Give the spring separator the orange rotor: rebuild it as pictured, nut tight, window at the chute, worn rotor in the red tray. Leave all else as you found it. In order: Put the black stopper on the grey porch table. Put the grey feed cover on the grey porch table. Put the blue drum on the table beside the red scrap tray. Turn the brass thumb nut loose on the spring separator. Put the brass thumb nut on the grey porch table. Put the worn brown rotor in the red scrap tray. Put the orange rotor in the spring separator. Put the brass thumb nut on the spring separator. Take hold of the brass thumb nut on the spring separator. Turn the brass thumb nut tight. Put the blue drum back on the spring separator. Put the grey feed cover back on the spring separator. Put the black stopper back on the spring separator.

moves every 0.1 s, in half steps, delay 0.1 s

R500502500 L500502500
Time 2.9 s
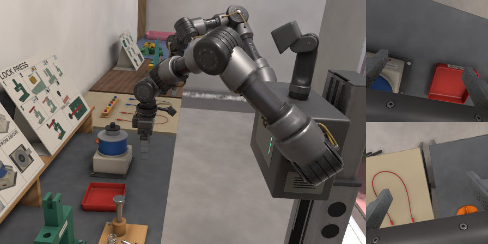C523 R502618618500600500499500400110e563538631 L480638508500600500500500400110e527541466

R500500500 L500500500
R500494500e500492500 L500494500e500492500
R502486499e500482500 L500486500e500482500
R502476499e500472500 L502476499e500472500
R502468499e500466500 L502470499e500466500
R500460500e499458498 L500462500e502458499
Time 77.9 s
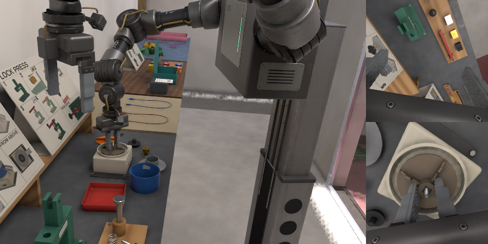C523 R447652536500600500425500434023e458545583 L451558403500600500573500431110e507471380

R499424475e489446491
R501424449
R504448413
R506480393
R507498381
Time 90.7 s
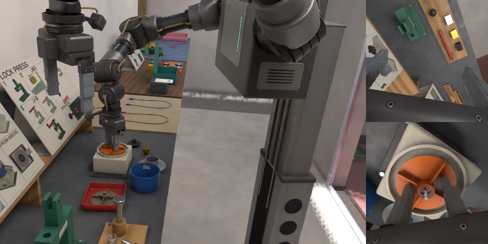C523 R446652536500600500433500574040e461552586 L451559403500600500573500431110e507471380

R503466501
R512444511500488500500
R532434530500470500500
R552446551500450500500
R569470566500434500500
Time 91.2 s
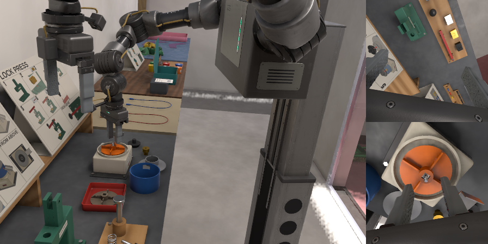C523 R449642538500600500427500568040e460545591 L451559402500600500573500431110e507471380

R578496574499426498508
R579508578499424498500
R575526573501426497500
R568546564502434499500
R554570550500448500500e533536540
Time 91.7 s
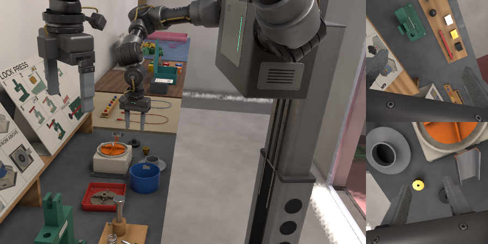C523 R467640556500600500401500514048e467542609 L451558403500600500573500431110e507471380

R537590537500464500500
R521590521500480500500
R511576509500490500500
R501548502
R500522500
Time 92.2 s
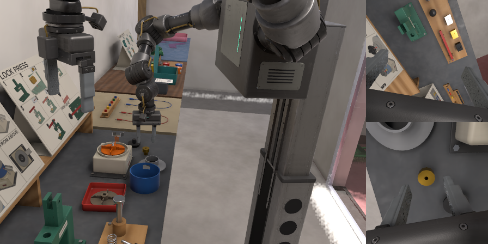C523 R475659564500600500401500485048e473554614 L451558403500600500573500431110e507471380

R499506498
hold
R500502500
hold
hold
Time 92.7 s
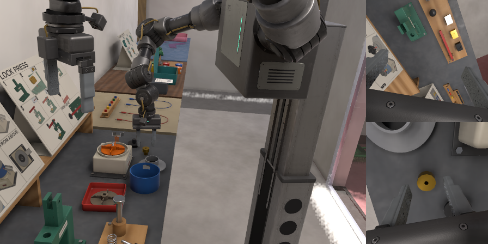C523 R475662564500600500401500485048e474556614 L451558403500600500573500431110e507471380

R500516500
R500530500499502498500
R502538499
R500532500
R500522500
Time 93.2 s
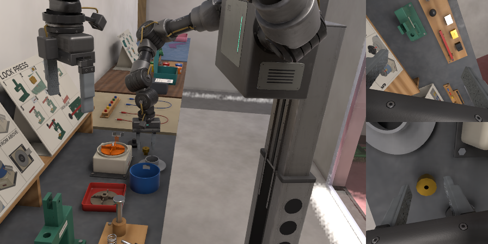C523 R475666564501600500401501485048e475558613 L451558403500600500573500431110e507471380

hold
hold
R500502500501500502474
hold
hold
